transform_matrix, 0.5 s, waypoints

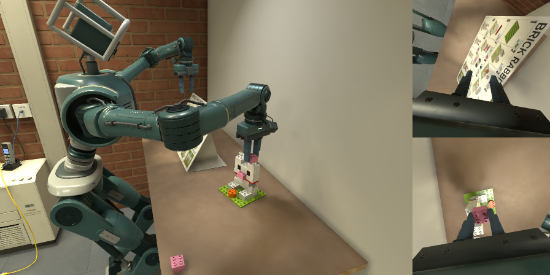R 510 -321 939, 0 0 -100, -95 -31 0, 30. L 406 163 1076, 0 0 -100, 96 28 0, 40. Base. Camera 163 -903 1287, 28 88 -39, 95 -31 0
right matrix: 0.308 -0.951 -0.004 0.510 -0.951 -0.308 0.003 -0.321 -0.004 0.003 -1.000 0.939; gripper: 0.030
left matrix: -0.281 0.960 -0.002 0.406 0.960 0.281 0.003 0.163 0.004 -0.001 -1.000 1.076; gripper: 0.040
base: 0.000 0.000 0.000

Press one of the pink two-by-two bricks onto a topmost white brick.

right matrix: 0.295 -0.955 -0.004 0.531 -0.955 -0.295 0.004 -0.303 -0.005 0.003 -1.000 0.929; gripper: 0.020
left matrix: -0.281 0.960 -0.003 0.406 0.960 0.281 0.003 0.163 0.004 -0.002 -1.000 1.076
